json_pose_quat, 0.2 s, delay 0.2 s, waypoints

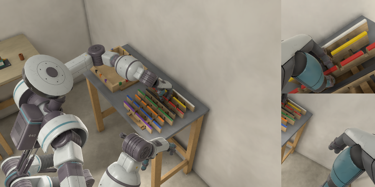R 377 -582 297, 0 0 -100, 100 0 0, 119, tips 21 -14 152, 30 130 154, 6 130 155. L 792 -150 59, 0 0 -100, -100 -1 0, 16, tips 22 -40 153, 34 -76 155, 9 -76 155. Base. Camera -40 -1067 1366, 40 57 -72, 81 -59 -2
{"right": {"position": [0.377, -0.582, 0.297], "rotation": [0.000, -0.707, -0.707, 0.000], "gripper": 0.119, "thumb": [0.021, -0.014, 0.152], "index": [0.030, 0.130, 0.154], "middle": [0.006, 0.130, 0.155]}, "left": {"position": [0.792, -0.150, 0.059], "rotation": [0.000, 0.711, -0.704, 0.002], "gripper": 0.016, "thumb": [0.022, -0.040, 0.153], "index": [0.034, -0.076, 0.155], "middle": [0.009, -0.076, 0.155]}, "base": [0.000, 0.000, 0.000]}

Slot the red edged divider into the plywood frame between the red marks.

{"left": {"position": [0.792, -0.150, 0.054], "rotation": [0.000, 0.707, -0.707, 0.000], "index": [0.033, -0.076, 0.155], "middle": [0.010, -0.077, 0.154]}}
